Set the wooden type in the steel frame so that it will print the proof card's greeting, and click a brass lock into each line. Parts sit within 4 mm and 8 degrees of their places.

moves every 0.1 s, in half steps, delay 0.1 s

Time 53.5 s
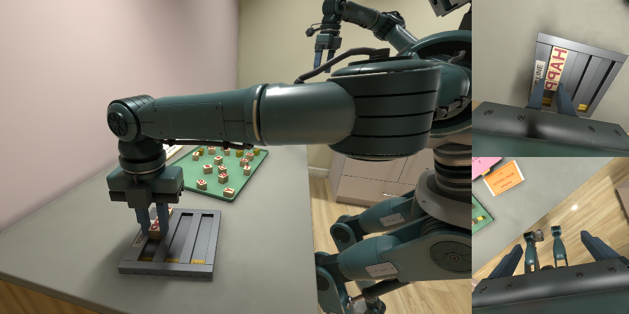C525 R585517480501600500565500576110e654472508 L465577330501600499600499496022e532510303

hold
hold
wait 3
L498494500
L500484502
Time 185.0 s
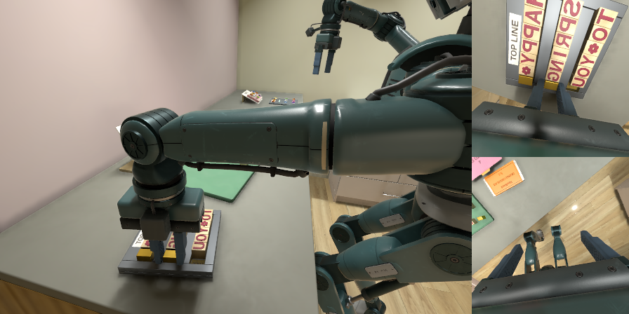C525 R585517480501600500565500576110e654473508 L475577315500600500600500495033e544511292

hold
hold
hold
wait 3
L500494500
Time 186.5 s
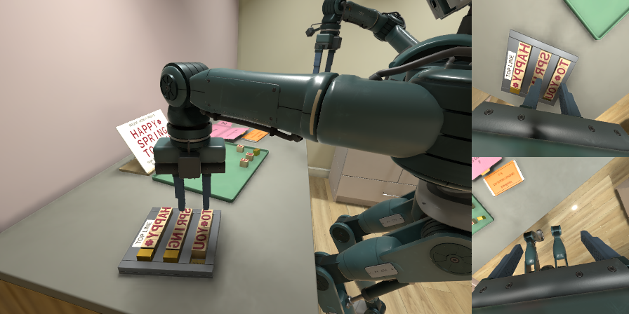C525 R585517480501600500565500576110e654473508 L485565341500600499599500515033e542510294

L559502637502468500500
L558502639502468498500
Re500498500 L557502636502468498500e440504564
L557500636500468500500
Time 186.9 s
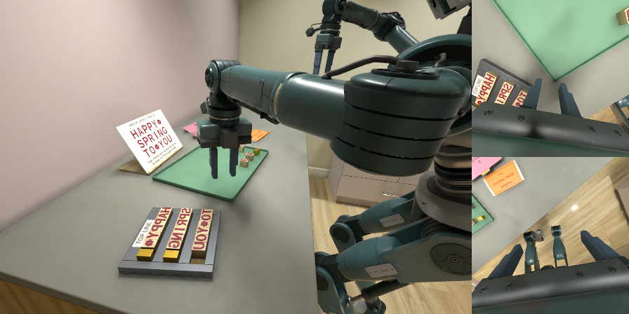C525 R585517480501600500565500576110e654473508 L498565371500600500593500537033e531512305

L557498636500470500500
L561502637502470498500
L557502634502468498500e448500610
L557504636502468500500
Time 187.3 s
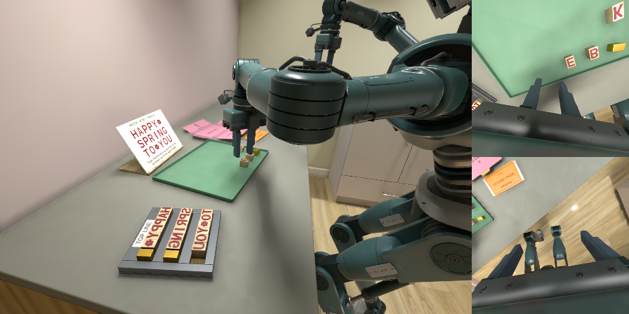C525 R585517480501600500565500576110e654473508 L511565405500600499580500560033e518513327

L556508632502470500500
L549522612502474498500
L540532593502478498500
L524528559500486500500
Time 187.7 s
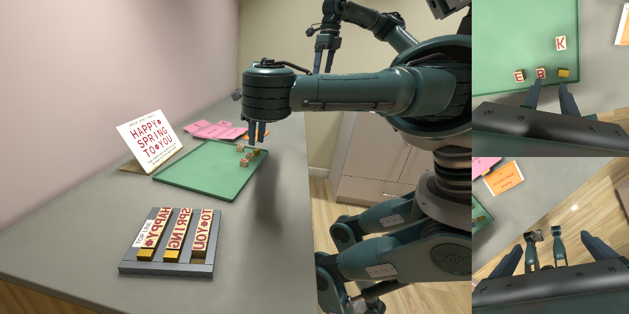C525 R585517480501600500565500576110e654473508 L520569426500600500569500572033e513515352

L513518529500494500500
L503506509502498500500
L500502502
hold
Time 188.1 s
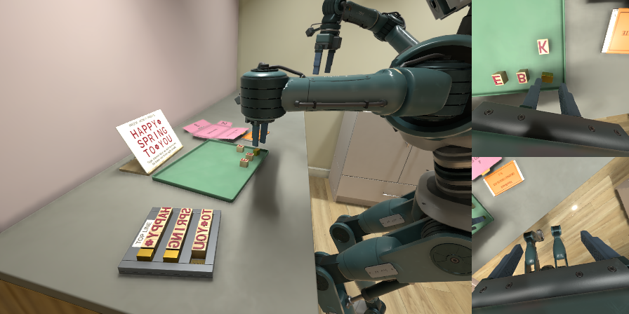C525 R585517480501600500565500576110e654473508 L522572430500600500567500574033e513516356

hold
Re500492502 L497504491500492500500
L494510487500486500500
L496516491500490500500
L499520496
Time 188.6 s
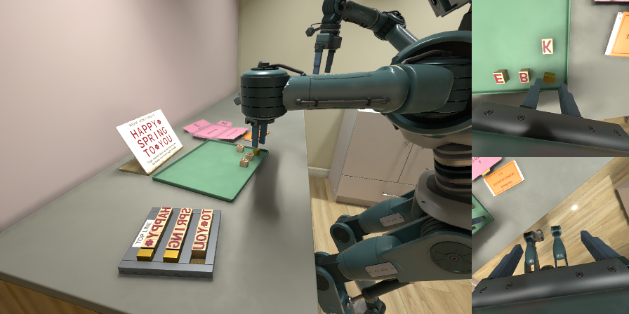C525 R585517480501600500565500576110e654472508 L521574428500600500562500579033e513516354

L500520500
L500518500
L500514500
L500508500
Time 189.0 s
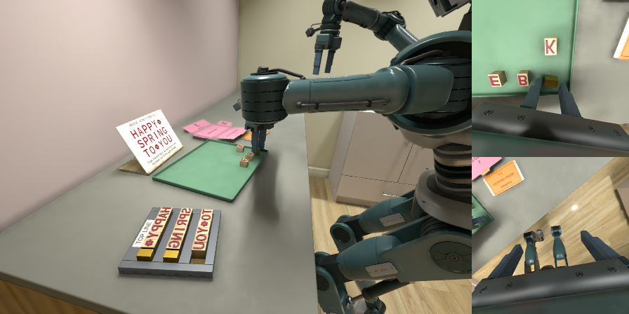C525 R585517480501600500565500576110e654472508 L521577428500600500562500579033e513518354

L500504500
hold
hold
L500500500500500500479
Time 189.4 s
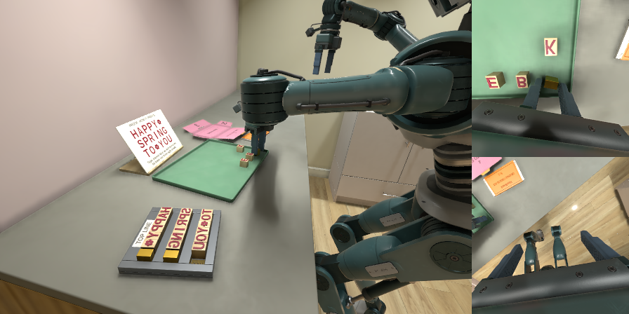C525 R585517480501600500565500576110e654472508 L521578428500600500562500579033e513518354

hold
hold
hold
hold
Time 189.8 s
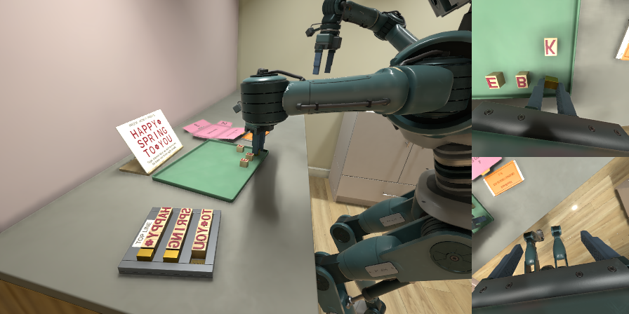C525 R585517480501600500565500576110e654472508 L521578428500600500562500579023e513518354

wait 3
L500492500
L500484500
L498468498
L496456489500502500500
L489458461500508500500
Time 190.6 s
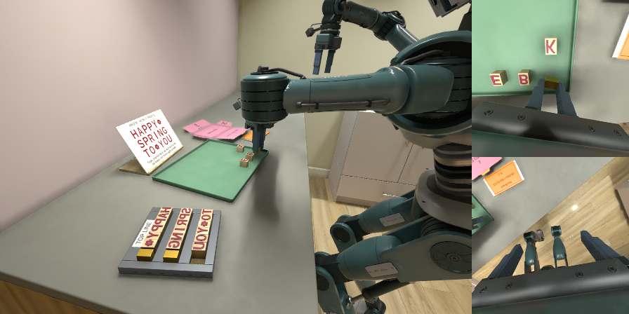C525 R585517480501600500565500576110e654472508 L521572427500600500562500578023e513516353

L477468433500516500500
L467484401500524500500
L459496377500530500500
L457500366498532500500
